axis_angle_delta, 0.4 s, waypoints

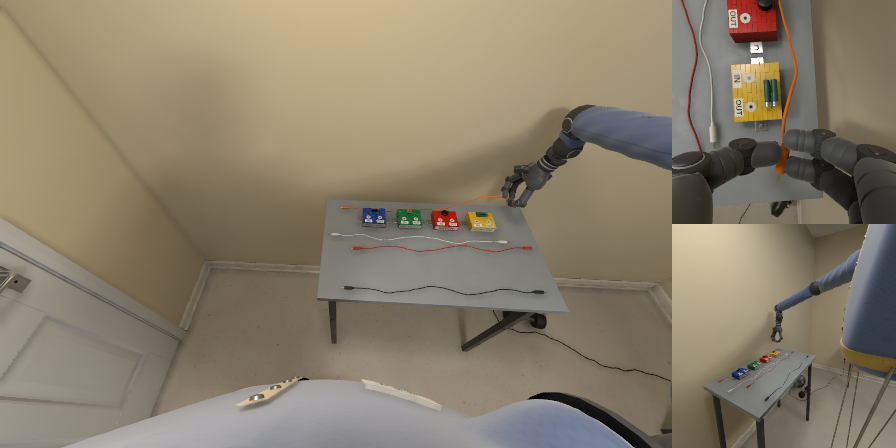R 884 -635 117, 3 20 -98, 99 -12 1, 2, tips 0 -14 159, 15 9 160, -15 12 161. Base. Camera 133 -4 900, 60 4 -80, 6 -100 -1

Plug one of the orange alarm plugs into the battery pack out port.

position: -1.5 1.3 4.1; rotation: 0.85 -0.21 -0.49 31.0; gripper: 0.0; thumb: 0.0 1.1 -0.7; index: 0.0 -0.6 -0.3; middle: 0.0 -1.0 -0.5
base: 0.0 0.0 0.0
